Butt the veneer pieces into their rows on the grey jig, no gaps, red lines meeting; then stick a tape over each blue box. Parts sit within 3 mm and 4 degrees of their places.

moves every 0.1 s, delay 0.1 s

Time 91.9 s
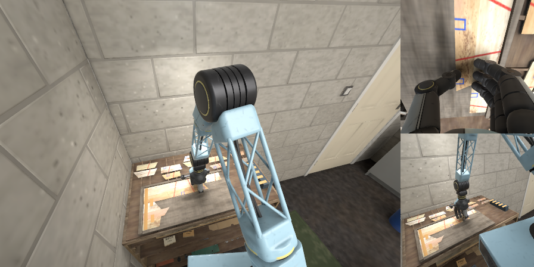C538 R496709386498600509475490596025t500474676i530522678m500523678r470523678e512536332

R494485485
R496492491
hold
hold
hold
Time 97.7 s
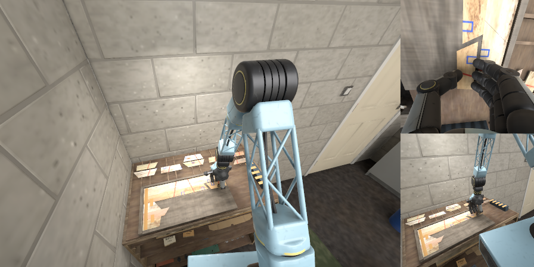C538 R528708391497600509475490596020t500477676i530521678m500521678r470521678e535533337

R498501501500501500500
R492505504
R489506505
R492505503
R497501501
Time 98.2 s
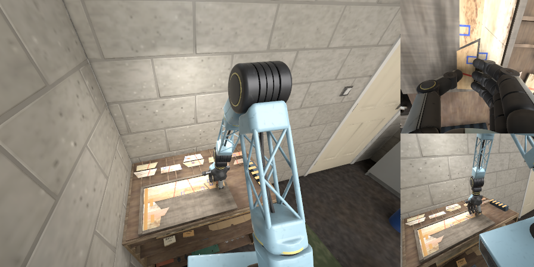C538 R525709392498600509476491596020t500477676i530521678m500521678r470521678e533535338

hold
hold
Rr500498499
Rt500503498i500498499m500499499r500499499
Rt500500499i500500499m500500499r500500499
Rt500498500i500502500m500502500r500502500
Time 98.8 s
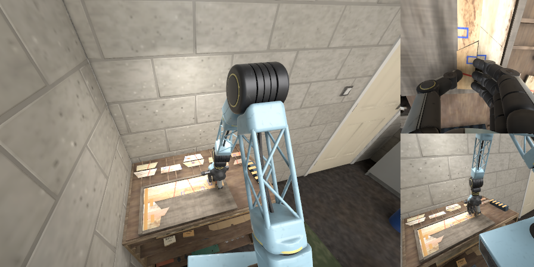C538 R524710392498600509476490596020t500477676i530521678m500521678r470521678e532535338

Rt500498500
hold
R499499500
R498499502
R497500504
R497500504
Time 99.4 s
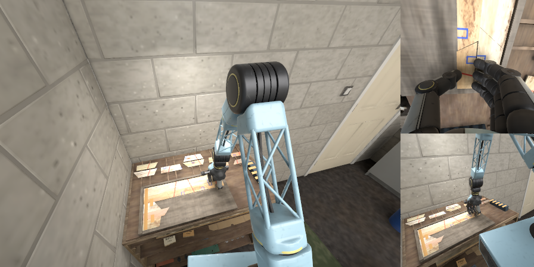C538 R524709392497600509476490596023t500475676i530522678m500522678r470522678e532535338

R498500502
hold
hold
R500500498
R500499495
